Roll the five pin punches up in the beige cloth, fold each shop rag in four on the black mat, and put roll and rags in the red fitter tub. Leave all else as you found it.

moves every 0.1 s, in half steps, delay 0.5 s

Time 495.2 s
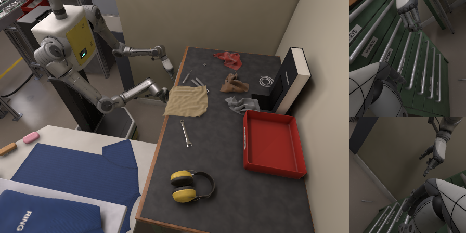C551 R480787522525597497513500599025t515530634i525573636m506570635r489571631e390730460 L488787595518598510452500588072t509510633i517390635m507453580r489457572e384739621

Rm500500493r501501489
Rm500500498
Rt500499500i500504499r500500498
R497502499 L499502498
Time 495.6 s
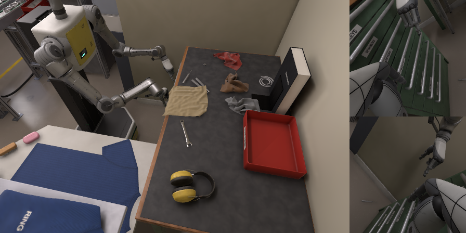C551 R480787522525597497513500599067t509495634i518610635m507547587r488542583e390730460 L489787595518598510452500588072t509510633i517390635m507453580r489457572e384739621

R497508499e503510501 L499508498e504510498
R497516499e503518501 L497516499e502520499
R499522498e503524501 L497522499e502526499
R499526498e503528501 L500526500e504530498
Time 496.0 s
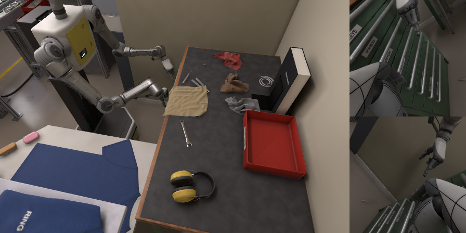C551 R480787522525597497513500599072t509490633i516609635m507547580r489543572e390730460 L489787595518598510452500588072t509510633i517390635m507453580r489457572e384739621

R498534501e503536501 L499532498e504536498
R498540501e503540501 L497538499e502540499
R499544498e503540503 L497544499e502542499
R499550498e502540504 L498550501e503542497
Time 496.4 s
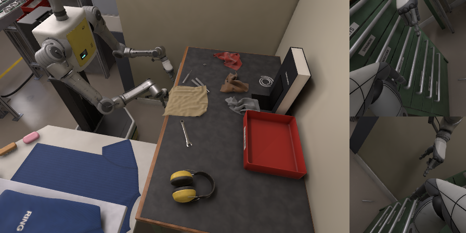C551 R480791522525597497513500599074t509490633i516612634m507547581r489544571e389733460 L488791595518598510452500588072t509510633i517390635m507453580r489457572e384743621

R497546499e502540504 L499546498e504540498
R497540499e501540502 L499538498e502540499
R499536498e503540501 L500536500e502540499
R500540500e503540501 L497540499e502542499
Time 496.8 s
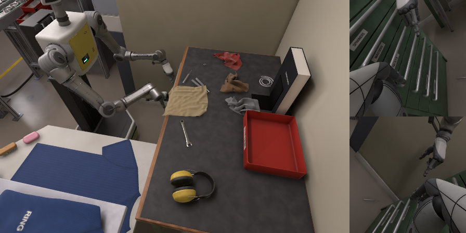C551 R480800522525597497513500599074t509490633i516612634m507547581r489544571e390742460 L488800595518598510452500588072t509510633i517390635m507453580r489457572e384752621

R498540501e503540501 L499540498e502542499
R497540499e503540501 L499540498e502542499
R497538499e503540501 L500536500e502540499
R499540498e503540501 L498538501e502540499
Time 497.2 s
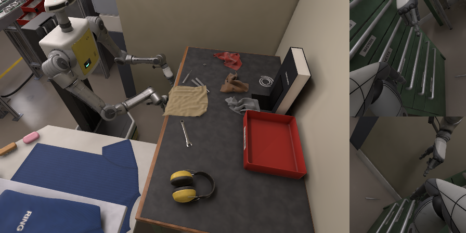C551 R480810522525597497513500599074t509490633i516612634m507547581r489544571e389751460 L489810595518598510452500588072t509510633i517390635m507453580r489457572e384761621

R499538498e503540501 L497538499e502542499
R498540501e501540502 L497540499e502542499
R498538501e501540502 L499538498e502540499
R497538499e503540501 L499538498e502540499
